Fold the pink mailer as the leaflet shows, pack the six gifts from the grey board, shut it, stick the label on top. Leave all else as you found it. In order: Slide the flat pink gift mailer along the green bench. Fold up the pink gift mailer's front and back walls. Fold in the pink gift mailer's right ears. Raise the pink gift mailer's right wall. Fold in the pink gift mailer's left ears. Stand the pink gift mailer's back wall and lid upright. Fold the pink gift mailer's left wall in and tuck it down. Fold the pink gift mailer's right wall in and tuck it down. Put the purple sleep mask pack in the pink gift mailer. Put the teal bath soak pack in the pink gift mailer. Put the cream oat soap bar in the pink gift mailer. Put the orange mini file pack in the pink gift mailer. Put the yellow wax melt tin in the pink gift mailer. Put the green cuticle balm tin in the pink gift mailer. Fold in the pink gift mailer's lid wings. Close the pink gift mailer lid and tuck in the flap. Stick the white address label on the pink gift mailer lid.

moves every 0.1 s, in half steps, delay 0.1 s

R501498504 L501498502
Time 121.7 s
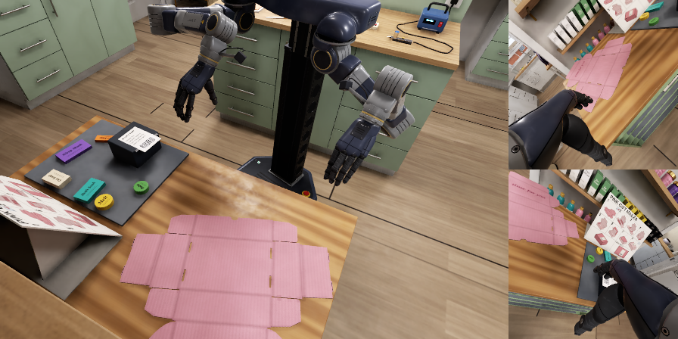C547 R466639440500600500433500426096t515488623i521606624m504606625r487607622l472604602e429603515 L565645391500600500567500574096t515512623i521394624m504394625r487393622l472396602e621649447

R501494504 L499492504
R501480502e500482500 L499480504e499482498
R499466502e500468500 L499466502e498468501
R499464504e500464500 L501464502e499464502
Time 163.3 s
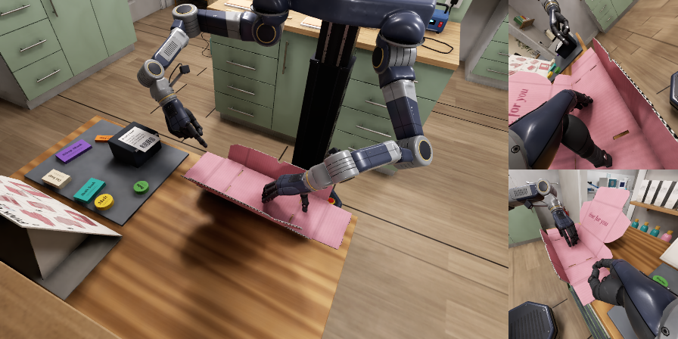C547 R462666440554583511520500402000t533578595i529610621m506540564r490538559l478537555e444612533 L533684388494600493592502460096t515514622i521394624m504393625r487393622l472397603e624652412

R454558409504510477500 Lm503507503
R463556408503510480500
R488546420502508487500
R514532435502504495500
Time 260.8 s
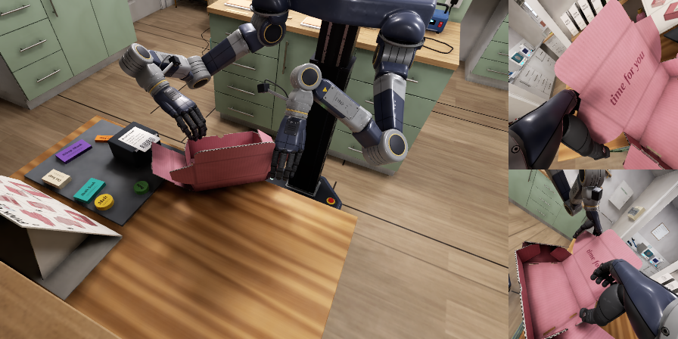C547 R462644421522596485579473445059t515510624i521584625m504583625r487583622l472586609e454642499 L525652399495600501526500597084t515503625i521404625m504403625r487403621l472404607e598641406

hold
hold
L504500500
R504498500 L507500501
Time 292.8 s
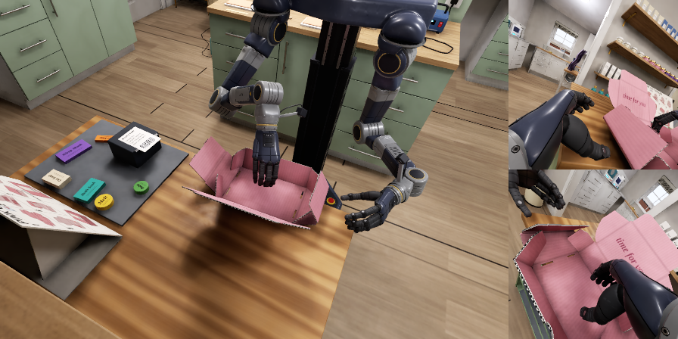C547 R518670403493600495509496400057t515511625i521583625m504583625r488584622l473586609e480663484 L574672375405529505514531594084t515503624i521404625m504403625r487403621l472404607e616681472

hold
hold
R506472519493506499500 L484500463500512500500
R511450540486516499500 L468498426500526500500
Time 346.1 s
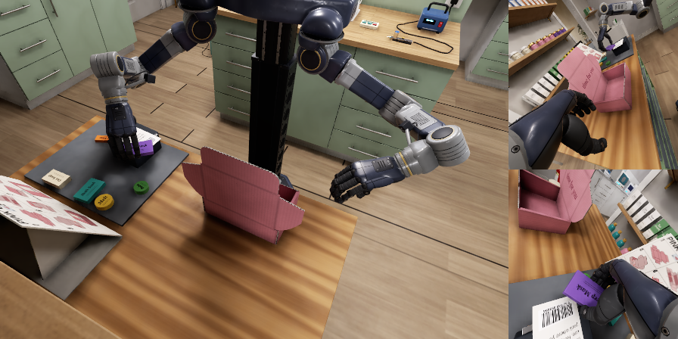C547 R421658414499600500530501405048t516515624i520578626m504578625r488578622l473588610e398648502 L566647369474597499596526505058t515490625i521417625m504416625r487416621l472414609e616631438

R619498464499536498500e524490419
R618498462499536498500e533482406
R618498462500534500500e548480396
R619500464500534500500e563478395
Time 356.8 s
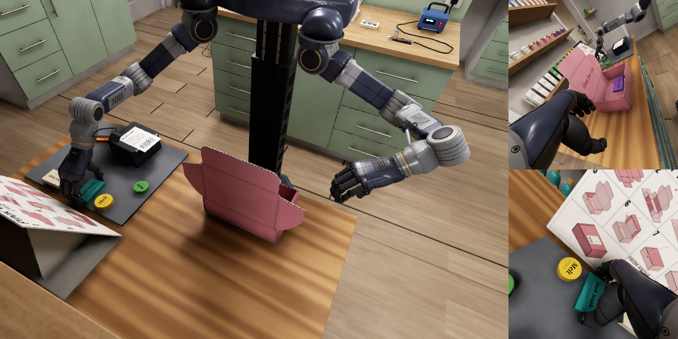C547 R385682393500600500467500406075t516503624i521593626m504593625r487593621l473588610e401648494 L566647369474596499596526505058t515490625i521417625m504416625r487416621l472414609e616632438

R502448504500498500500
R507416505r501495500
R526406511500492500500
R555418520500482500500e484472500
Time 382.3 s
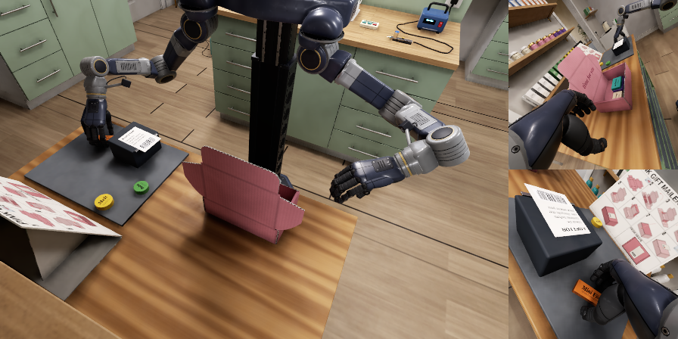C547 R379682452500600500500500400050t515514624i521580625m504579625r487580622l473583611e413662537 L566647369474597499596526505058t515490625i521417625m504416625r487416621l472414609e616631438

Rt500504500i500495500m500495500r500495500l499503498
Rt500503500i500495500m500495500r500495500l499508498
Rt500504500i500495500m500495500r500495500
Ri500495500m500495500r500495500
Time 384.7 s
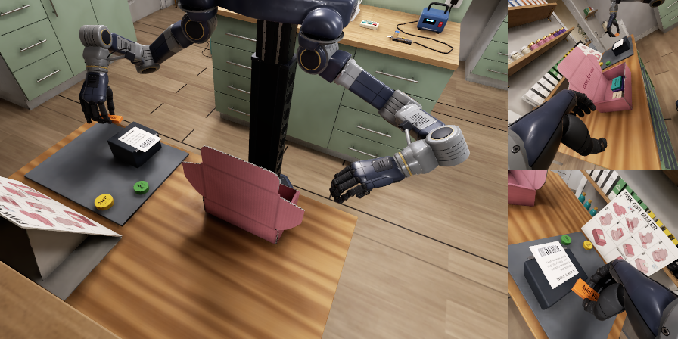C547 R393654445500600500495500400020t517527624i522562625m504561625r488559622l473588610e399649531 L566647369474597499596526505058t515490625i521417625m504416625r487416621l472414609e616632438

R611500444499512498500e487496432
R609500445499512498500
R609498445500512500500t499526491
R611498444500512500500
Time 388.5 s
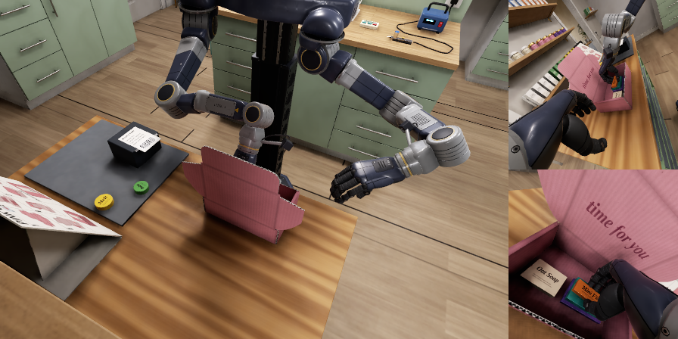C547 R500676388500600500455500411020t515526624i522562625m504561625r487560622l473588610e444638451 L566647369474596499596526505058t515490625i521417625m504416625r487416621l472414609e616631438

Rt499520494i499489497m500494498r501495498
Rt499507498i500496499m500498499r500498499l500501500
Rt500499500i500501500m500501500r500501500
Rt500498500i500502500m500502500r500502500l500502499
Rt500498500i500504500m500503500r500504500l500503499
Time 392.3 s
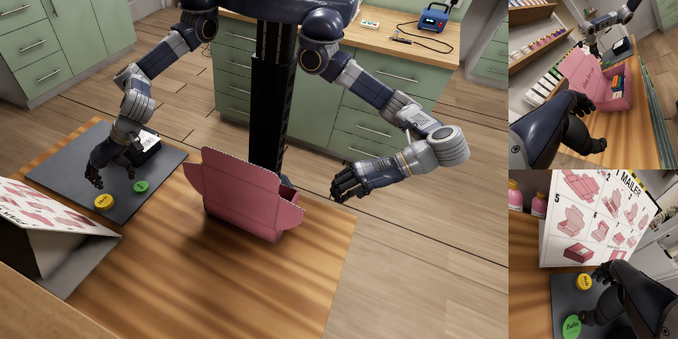C547 R408664387500600501407501462068t515505624i521588626m504588625r487589621l472591609e408634469 L566647369474596499596526505058t515490625i521417625m504416625r487416621l472414609e616632438

R467524486498506501500
R488514495498502501500
hold
hold
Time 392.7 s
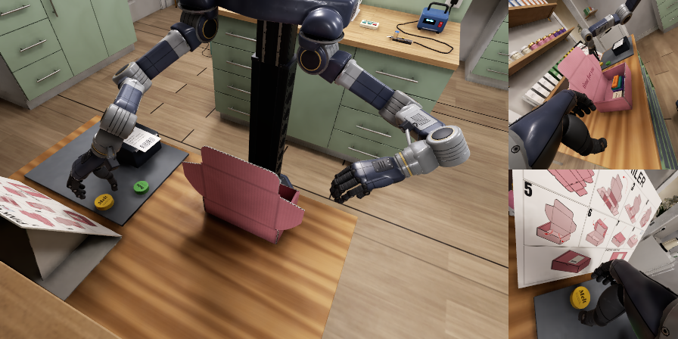C547 R398669382500600501405500469068t515505624i521588626m504588625r487589621l472591609e409633467 L566647369474596499596526505058t515490625i521417625m504416625r487416621l472414609e616632438

hold
R499500503
hold
R499506503
R499520503
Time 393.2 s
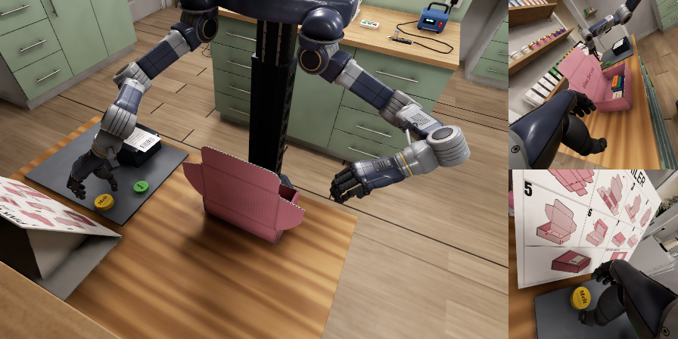C547 R399669382500600500405500469068t515505624i521588626m504588625r487589621l472591609e409633467 L566647369474596499596526505058t515490625i521417625m504416625r487416621l472414609e616632438

R499536503
R502550504
R502546504
R499532503
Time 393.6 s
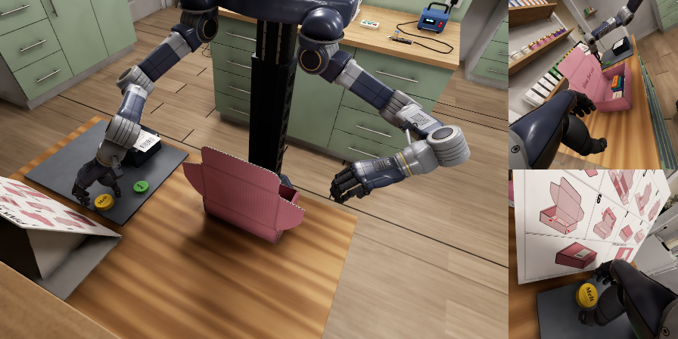C547 R399678382500600500405500469068t515505624i521588626m504588625r487589621l472591609e410637468 L566647369474596499596526505058t515490625i521417625m504416625r487416621l472414609e616632438

R499518503
hold
hold
Rt500504500i500498500m500496500r500496500l500495500
Rt500505500i500497500m500495500r500495500
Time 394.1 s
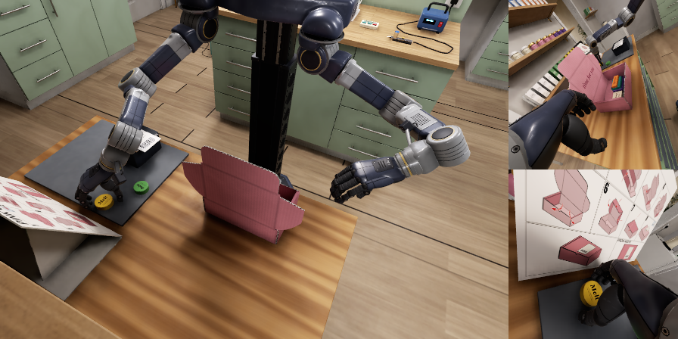C547 R399682382500600500405500469068t515505624i521588626m504589625r487589621l472591609e411639469 L566647369474596499596526505058t515490625i521417625m504416625r487416621l472414609e616632438

Ri500497500m500495500r500495500l500495500
Rt500504500i500496500m500495500r500495500l500495500
Rt500504500m500495500r500495500l500494500
Rt500504500i500496500m500495500r500495500l500495500
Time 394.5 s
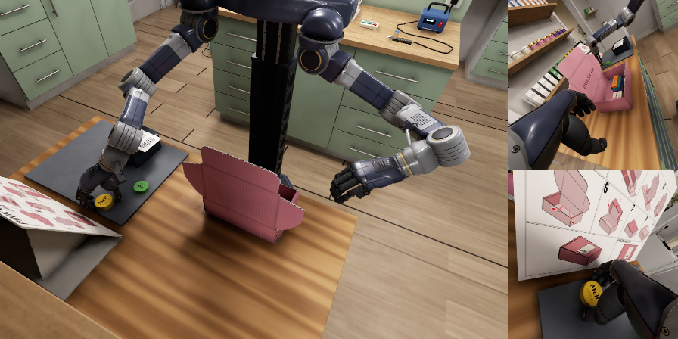C547 R399682382500600500405500469059t515510624i521585626m504583625r487583621l472583609e411639469 L566647369474596499596526505058t515490625i521417625m504416625r487416621l472414609e616632438

Rt500504500i500496500m500495500r500495500l500494500
Rt500504500i500496500m500495500r500495500l500494500
Rt499504500i500495500m500495500r500495500l500494500
Rt499504500i500495500m500495500r500495500l500494500
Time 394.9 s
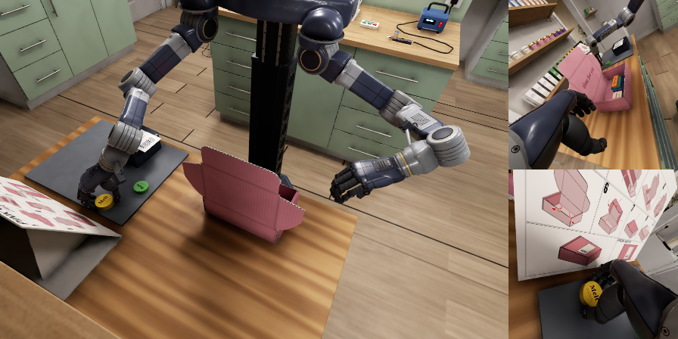C547 R399682382500600500405500469048t516515624i521580626m504577625r487577622l472575609e411639469 L566647369474596499596526505058t515490625i521417625m504416625r487416621l472414609e616632438

Rt500499500i500494500m500500499r500495500l500495500
Ri500494500r500495500l500495500
Rt500507499i500497499m500498499r500498500l500502500
Rt501520497i500492498m500494499
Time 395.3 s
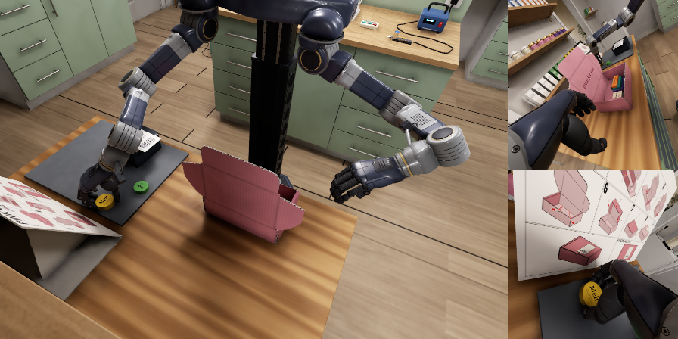C547 R399681382500600500405500469046t515514625i521575626m504576625r487570622l472568609e411639469 L566647369474596499596526505058t515490625i521417625m504416625r487416621l472414609e616632438

Rt502530493i500487497m500492499
Rt502530492i500485496m500491498
R497496504i499484497m500489498r500499500l500499500
R497486504i499483496
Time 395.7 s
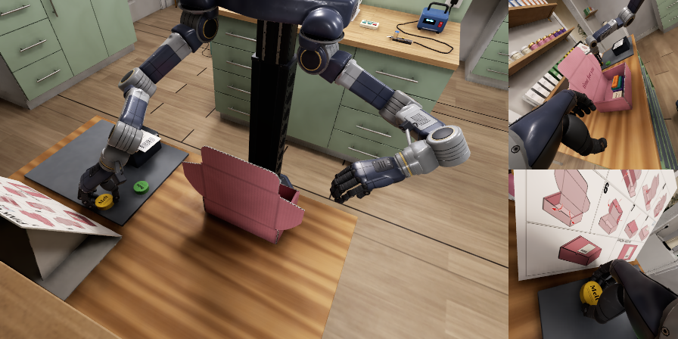C547 R399682382500600500405500469042t515519624i521575625m504576625r487570622l472572609e411639469 L566647369474596499596526505058t515490625i521417625m504416625r487416621l472414609e616632438

R502470504e494484497
R524450510500496500500t502527493m501488497e491480496
R548440517500492500500e495486498
R578448526500486500500e500498500
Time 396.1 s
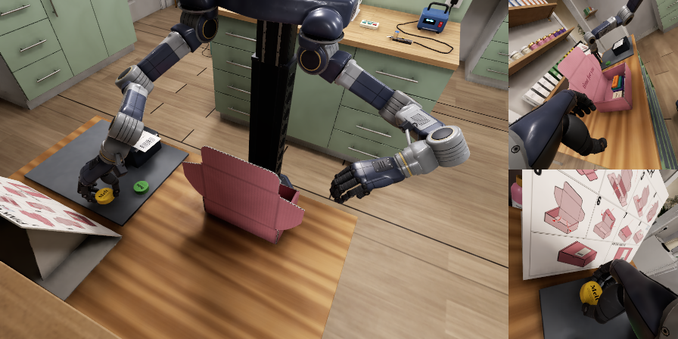C547 R402674384500600500406500467042t515519624i521575625m504576626r487569622l472571609e410636469 L566647369474596499596526505058t515490625i521417625m504416625r487416621l472414609e616632438

R602464533500480500500e504506500
R614474538500478500500e511510494
R616476537502478499500e517510489
R617478538502478499500e523506480
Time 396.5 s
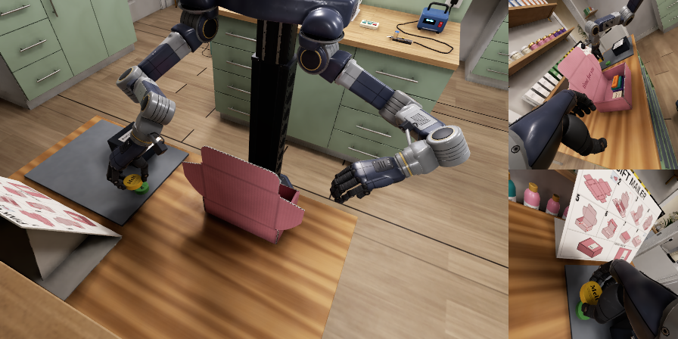C547 R425666390499600499411499454042t515519624i521575625m504576626r487569622l472571609e410637469 L566647369474596499596526505058t515490625i521417625m504416625r487416621l472414609e616632438

R617478538502478499500e529502475
R620478535502478499500e537500468
R618480528502478499500e545496462
R619482517501478497500e554490457
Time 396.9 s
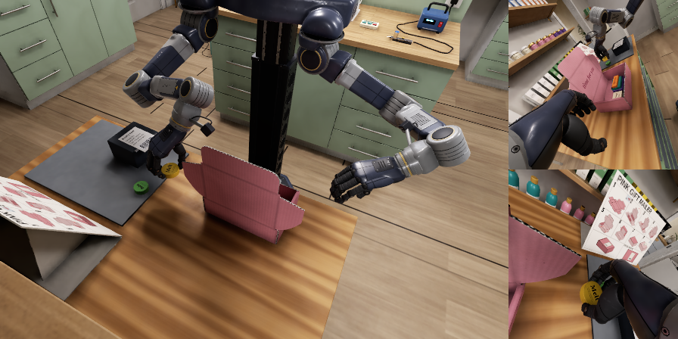C547 R451661398499600500420499439042t515519624i521575625m504576626r487569622l472571609e416638464 L566647369474596499596526505058t515490625i521417625m504416625r487416621l472414609e616631438

R620486502499478498500e564486454
R619490485500478500500e573482451
R617494472502478499500e579476452
R616496461500478500500e583474459
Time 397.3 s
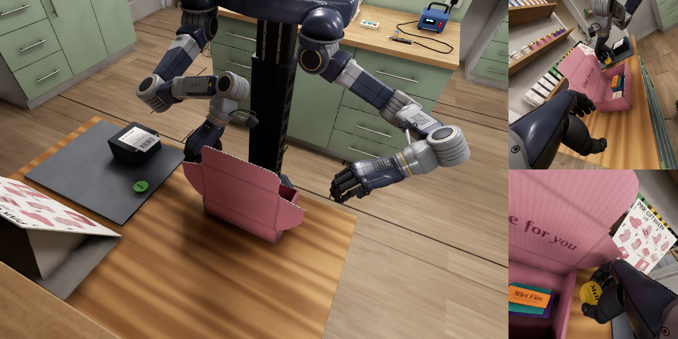C547 R478658397499600500432500427042t515519624i521575625m504576626r487569622l472571609e430635454 L566647369474597499596526505058t515490625i521417625m504416625r487416621l472414609e616632438

R614498458499478498500e584472465
R613498456499478498500e587470471
R612500454499478498500e590472478
R605506458497480499500e586474487
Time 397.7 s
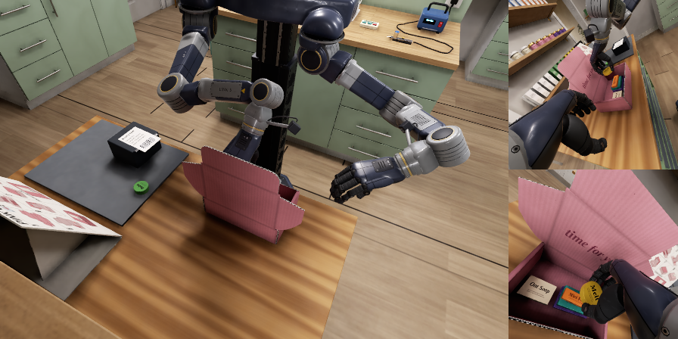C547 R503658387499600501445500417042t515519624i521575625m504576626r487569622l472571609e449629446 L566647369474597499596526505058t515490625i521417625m504416625r487416621l472414609e616632438

R590516464497482499500
R560522476497488499500
R530524488497494499500
R509516495
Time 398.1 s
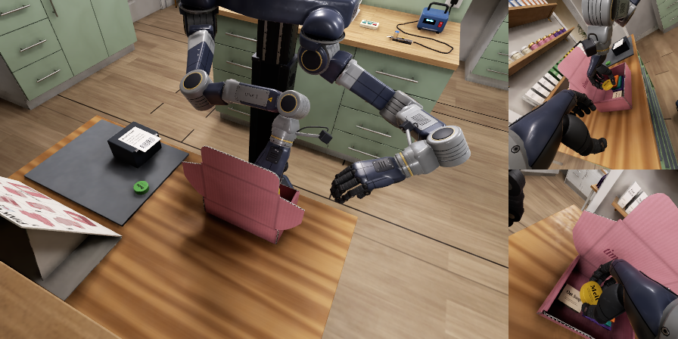C547 R521662380499600501454500411042t515519624i521575625m504576626r487569622l472571609e466625444 L567647369474596499596526505058t515490625i521417625m504416625r487416621l472414609e616631438

R500504500499498498500
hold
hold
R499510503t501527493m501487496
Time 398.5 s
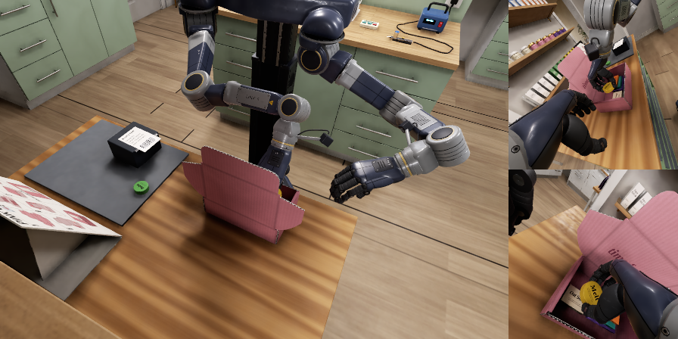C547 R522664379500600500456500410042t515519624i521575625m504576626r487569622l472571609e467625444 L566647369474597499596526505058t515490625i521417625m504416625r487416621l472414609e616631438

R499522503
R499536503
R499546503
R497546504500502500500
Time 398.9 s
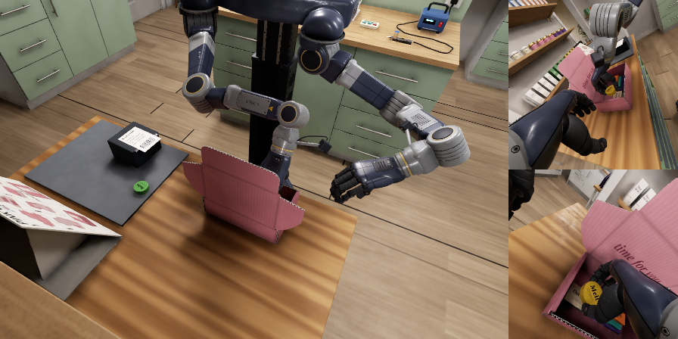C547 R522670379500600500455500410042t515519624i521575625m504576625r487569622l472571609e467628445 L566647369474596499596526505058t515490625i521417625m504416625r487416621l472414609e616631438

R497540504
R499526503
R500514504
R499504503
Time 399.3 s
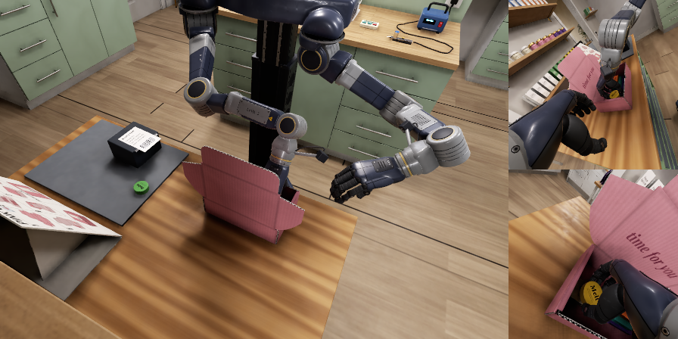C547 R522678379500600500455500411042t515519624i521575625m504576625r487569622l472571609e467632447 L566647369474596499596526505058t515490625i521417625m504416625r487416621l472414609e616631438

hold
hold
hold
Rt501514498i500492499m500494499
Rt499500500i500499500m500499500
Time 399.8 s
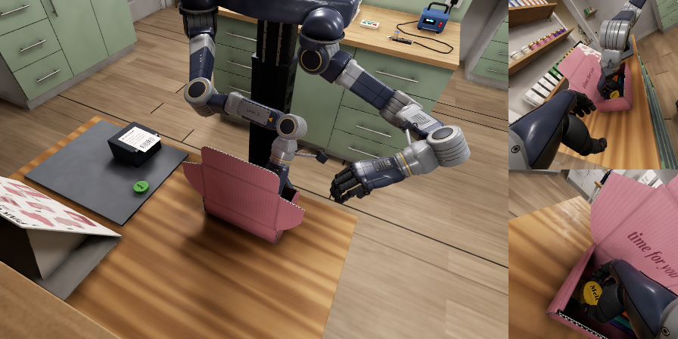C547 R522678379500600500455500411042t515519624i521575625m504576625r487569622l472571609e467632447 L566647369474596499596526505058t515490625i521417625m504416625r487416621l472414609e616631438

Rt500499500i500502500m500502500r500502500l500502500
Rt500498500i500503500m500503500r500503500l500503500
Rt500498500i500504500m500504500r500505500l500505500
Rt500492500i500507500m500507500r500512500l500512500
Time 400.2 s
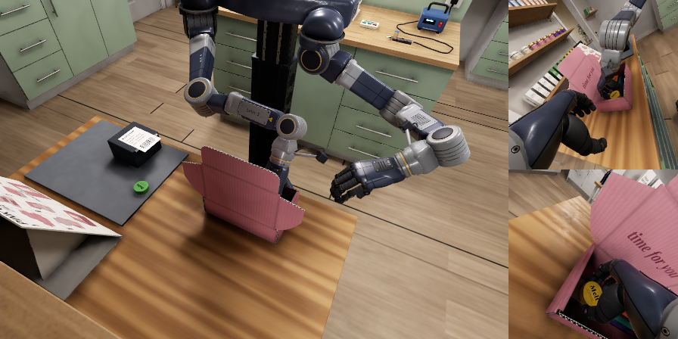C547 R522678379500600500455500411047t515516624i521578625m504579626r487571622l472573609e467632447 L566647369474596499596526505058t515490625i521417625m504416625r487416621l472414609e616631438

Rt500491500i500508500m500508500r500514500l500515500
Rm500505500r500511500
hold
Rr500502500
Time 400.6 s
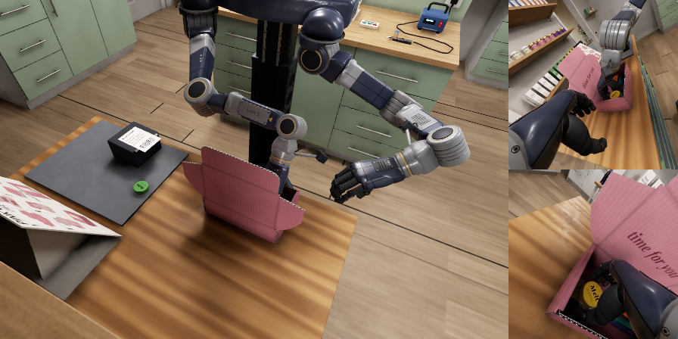C547 R522678379500600500455500411064t515507625i521586625m504586626r487586622l472589609e467632447 L566647369474596499596526505058t515490625i521417625m504416625r487416621l472414609e616631438

Rt501500500
hold
R499496503t500501500
R499494503
R499486503
R499474503
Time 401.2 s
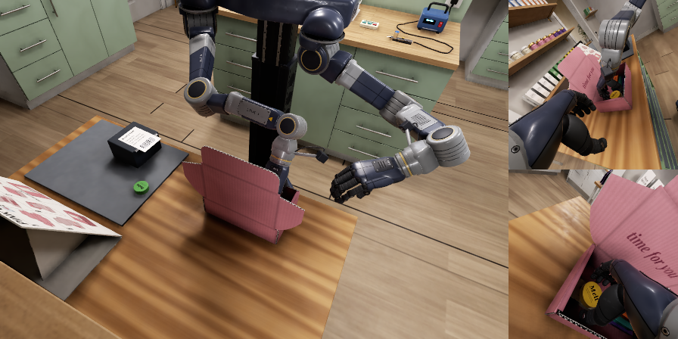C547 R522678379500600500455500411064t515507624i521586625m504586626r487587622l472589609e467632447 L566647369474596499596526505058t515490625i521417625m504416625r487416621l472414609e616631438

R496452505e493476492
R490424508e489464488
R470418516500498500500e467474491
R442436532500496500500e438492495
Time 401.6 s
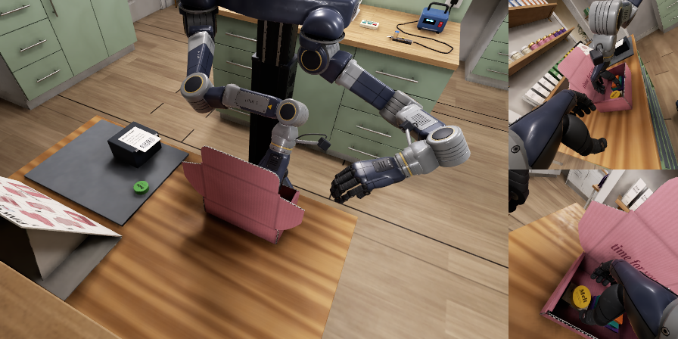C547 R520665380500600500455500411064t515507624i521586625m504586626r487587622l472589609e466628445 L567647369474596499596526505058t515490625i521417625m504416625r487416621l472414609e616631438

R415464545500494500500e407510505
R396486552500492500500
R389498556502490499500
R389500556503492501500
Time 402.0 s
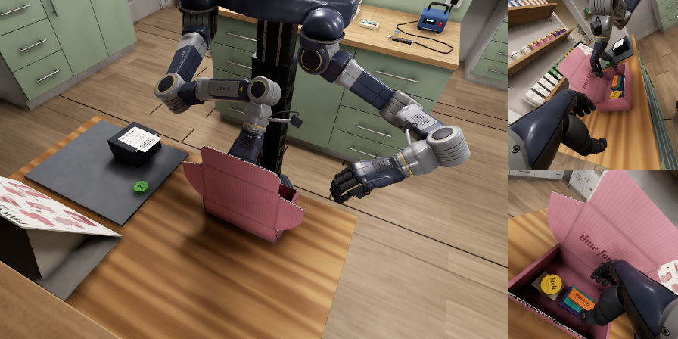C547 R501658389500600499460499408064t515507624i521586625m504586626r487587622l472589609e447629446 L566647369474596499596526505058t515490625i521417625m504416625r487416621l472414609e616631438

R389500556501492502500e398528551
R390502558501492502500e400524562
R388502553502492499500e405526573
R385504545502490499500e413524582
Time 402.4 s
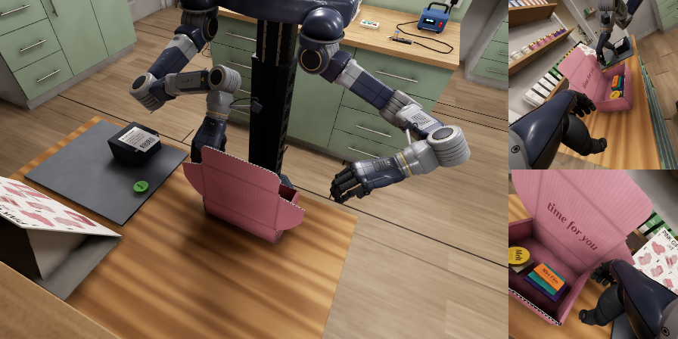C547 R477658401500600499465499406064t515507624i521586625m504586626r487587622l472589609e423636458 L566647369474596499596526505058t515490625i521417625m504416625r487416621l472414609e616631438

R384508530503490501500e423522588
R383510512501492502500e437516585
R382514494500492500500e449512578
R384516480500492500500e461508567
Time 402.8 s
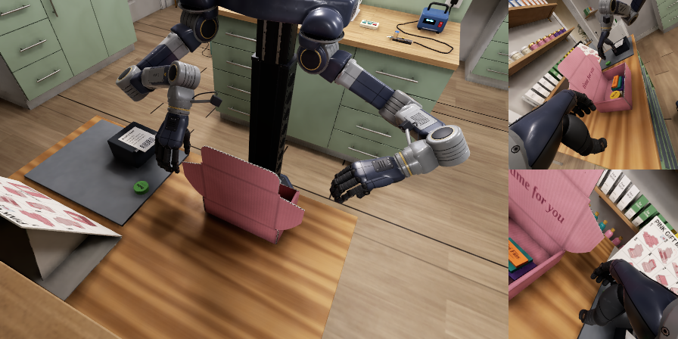C547 R451660405500600500472500404064t515507624i521586625m504586626r487587622l472589609e406641477 L566647369474596499596526505058t515490625i521417625m504416625r487416621l472414609e616631438

R386520471500492500500
R395526471500492500500
R419530478
R449528487498498501500
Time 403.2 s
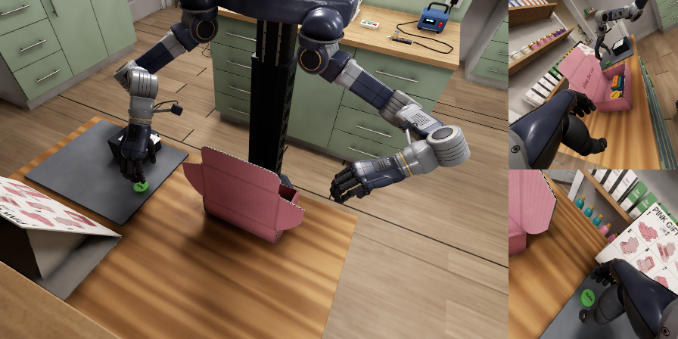C547 R427665399500600501478501402064t515507624i521586625m504586626r487587622l472589609e400643489 L566647369474596499596526505058t515490625i521417625m504416625r487416621l472414609e616632438

R477520495
hold
hold
R501500502
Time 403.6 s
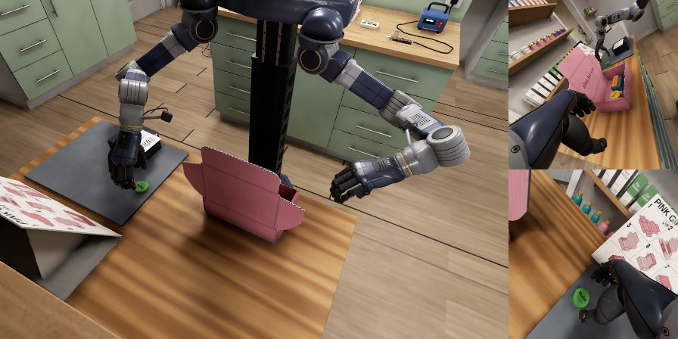C547 R422669397500600500479500402064t515507624i521586625m504586626r487587622l472589609e399645492 L566647369474596499596526505058t515490625i521417625m504416625r487416621l472414609e616632438

hold
R499508503
R499520503
R499536503e505512509
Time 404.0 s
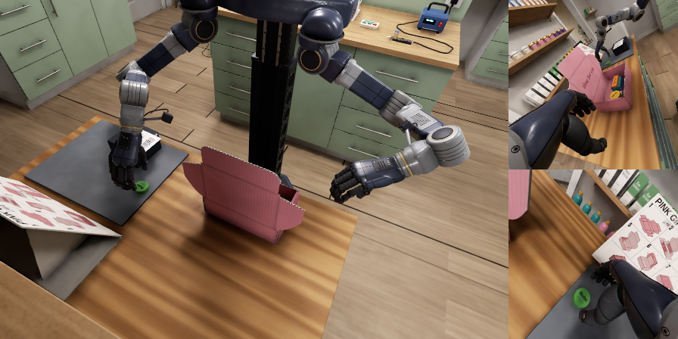C547 R422670397500600500479500402064t515507624i521586625m504586626r487587622l472589609e400645492 L566647369474596499596526505058t515490625i521417625m504416625r487416621l472414609e616632438

R501548502
R499546503
R499534503
R499518503
